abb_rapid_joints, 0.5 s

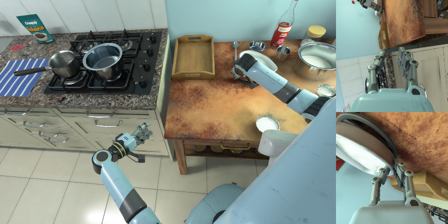R joints 7 24 91 -4 -75 16, 487 -497 52, 36 -46 -81, 31 88 -36, 5. L joints 17 4 75 74 -80 5, 513 67 116, 21 -92 -34, -8 33 -94, 34. Torso joints 535. Camera 118 175 792, 49 -27 -83, -63 -77 -12
T_ROB_R: MoveAbsJ [6.7,24.1,90.8,-4.4,-74.8,16.3], vmax, fine, tool0;
T_ROB_R: g_MoveTo 5.3;
T_ROB_L: MoveAbsJ [16.9,4.5,75.2,73.6,-79.6,5.5], vmax, fine, tool0;
T_ROB_L: g_MoveTo 34.3;
Set_torso [534.7];

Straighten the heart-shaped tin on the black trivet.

T_ROB_R: MoveAbsJ [7.6,22.5,90.5,-6.2,-75.4,15.5], vmax, fine, tool0;
T_ROB_R: g_MoveTo 0.0;
